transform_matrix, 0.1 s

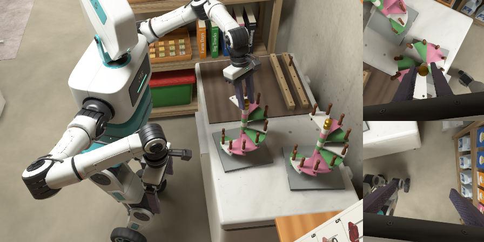R 338 -380 255, 0 0 -100, 0 -100 0, 128. L 535 15 278, 19 -15 -97, -60 -80 0, 34. Base. Camera 603 -910 1248, -21 62 -76, 96 26 -6
right matrix: 1.000 -0.001 0.000 0.338 -0.001 -1.000 0.000 -0.380 0.000 0.000 -1.000 0.255; gripper: 0.128
left matrix: 0.780 -0.596 0.193 0.535 -0.578 -0.803 -0.146 0.015 0.242 0.002 -0.970 0.278; gripper: 0.034
base: 0.000 0.000 0.000

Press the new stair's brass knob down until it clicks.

right matrix: 1.000 -0.001 0.000 0.338 -0.001 -1.000 0.000 -0.380 0.000 0.000 -1.000 0.254
left matrix: 0.780 -0.595 0.193 0.533 -0.577 -0.803 -0.145 0.016 0.241 0.002 -0.970 0.300
